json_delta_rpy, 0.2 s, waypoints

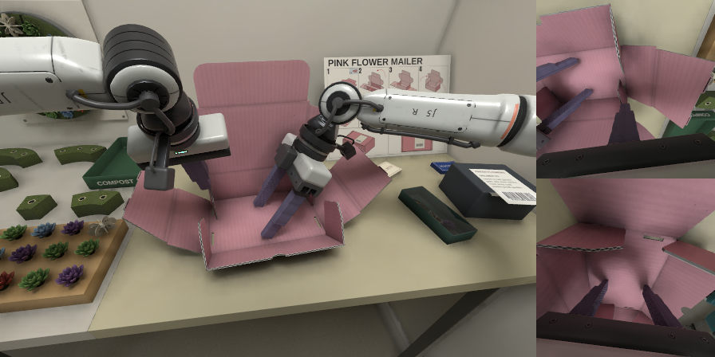R 477 -64 19, -2 49 -87, -100 -4 0, 79. L 524 49 88, 47 -5 -88, -3 100 -7, 0. Base. Head -10 37. Camera 152 -15 363, 79 -14 -60, -17 -98 0

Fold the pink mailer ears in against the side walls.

{"right": {"position": {"x": 0.1, "y": 0.9, "z": -15.8}, "rotation": {"roll": -0.6, "pitch": 0.1, "yaw": -0.3}}, "left": {"position": {"x": 2.1, "y": 1.1, "z": -8.5}, "rotation": {"roll": 0.3, "pitch": 1.0, "yaw": 0.0}}, "base": {"forward": 0.1, "left": 0.0, "turn_left": 0.0}, "head": {"pan": 0.1, "tilt": 0.0}}
